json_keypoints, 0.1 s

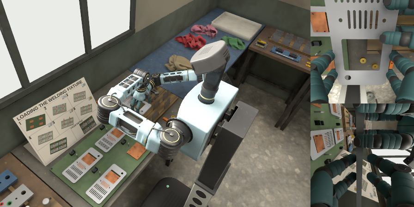R 472 -84 165, 0 100 0, 0 0 100, 16, tips 19 -16 131, 19 16 131, -19 16 131, -19 -17 131. L 402 -50 166, -3 -6 -100, 0 -100 6, 85, tips 19 50 132, 19 -51 132, -19 -51 132, -19 50 132. Base. Camera -126 741 1139, 35 -62 -70, -81 -57 10
{"right": {"points": [472.5, -204.1, 164.2, 471.9, -84.0, 146.5, 471.9, -84.1, 182.6], "thumb": [18.8, -16.4, 131.1], "index": [18.6, 15.9, 131.2], "middle": [-18.6, 15.7, 131.1], "ring": [-18.6, -16.6, 131.1]}, "left": {"points": [404.8, -42.2, 286.1, 401.7, -102.4, 169.8, 401.5, 2.8, 163.0], "thumb": [18.6, 50.4, 131.7], "index": [18.6, -51.2, 131.9], "middle": [-18.6, -51.1, 131.6], "ring": [-18.6, 50.5, 131.8]}, "base": [0.0, 0.0, 0.000]}

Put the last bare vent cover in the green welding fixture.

{"right": {"points": [473.2, -225.6, 163.4, 470.9, -105.9, 143.7, 470.2, -105.4, 179.6], "thumb": [18.8, -16.8, 131.2], "index": [18.6, 15.8, 131.3], "middle": [-18.6, 15.8, 130.4], "ring": [-18.6, -16.0, 131.4]}, "left": {"points": [400.4, -20.7, 284.5, 400.2, -74.1, 168.0, 396.1, 16.0, 161.7], "thumb": [18.6, 29.3, 131.6], "index": [18.6, -16.2, 129.9], "middle": [-18.6, -15.2, 129.6], "ring": [-18.6, 15.9, 129.4]}, "base": [-0.1, 0.0, 0.000]}
